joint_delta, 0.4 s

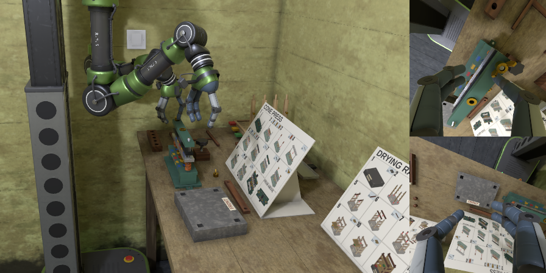R joints 28 -9 142 -23 -99 -154, 339 -406 333, 0 0 -100, -43 90 0, 48, tips 0 -33 146, 12 32 147, -12 32 147. L joints -55 -12 120 -40 -98 -108, 321 9 200, 1 0 -100, 90 44 1, 48, tips 0 35 146, 12 -30 147, -12 -30 146. Torso joints 785. Base. Camera 55 -1465 700, 25 90 -36, 97 -25 5

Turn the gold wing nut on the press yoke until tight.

R501499501501500500499t500500500i500500500m500501500 L498501499499494504482t500482496i500500500m500500500 B500500500
